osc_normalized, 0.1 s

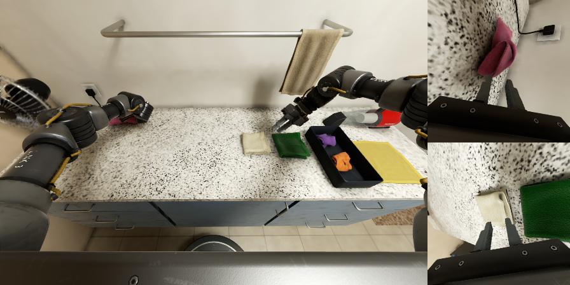R 621 -307 369, -1 52 -85, 2 -85 -52, 28. L 785 452 324, 58 60 -56, 59 17 79, 30. Base. Head 0 50. Camera 127 0 854, 64 0 -77, 0 -100 0

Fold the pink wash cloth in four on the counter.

[0.000, 0.000, 0.000, 0.000, 0.000, 0.000, 0.49, 0.009, 0.010, -0.018, 0.050, 0.065, -0.049, 0.46, 0.000, 0.000, 0.000, 0.000, 0.000]
